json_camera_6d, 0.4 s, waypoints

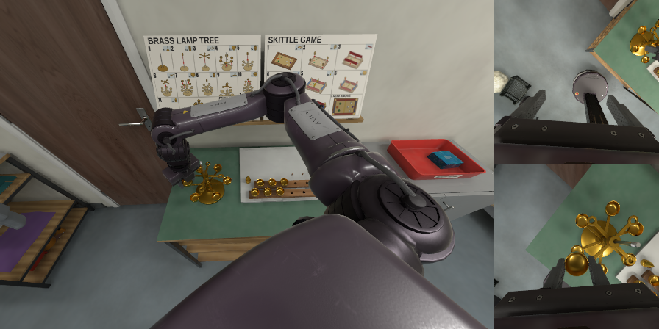R -233 65 634, -15 52 84, 67 -57 47, 40. L -407 115 230, 0 64 77, 78 -48 40, 110. Base. Head -39 50. Camera 752, 0 -64 -77
{"right": {"position": [-0.233, 0.065, 0.634], "rotation": [-0.724, -0.639, 0.262, 0.673, -0.570, 0.471], "gripper": 0.040}, "left": {"position": [-0.407, 0.115, 0.230], "rotation": [-0.624, -0.599, 0.501, 0.781, -0.477, 0.403], "gripper": 0.110}, "base": [0.000, 0.000, 0.000], "head": [-0.675, 0.872]}

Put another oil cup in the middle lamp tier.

{"right": {"position": [-0.266, 0.021, 0.698], "rotation": [-0.809, -0.559, 0.184, 0.560, -0.636, 0.531], "gripper": 0.030}, "left": {"position": [-0.406, 0.114, 0.229], "rotation": [-0.624, -0.600, 0.501, 0.781, -0.476, 0.403], "gripper": 0.110}, "base": [0.000, 0.000, 0.000], "head": [-0.674, 0.872]}
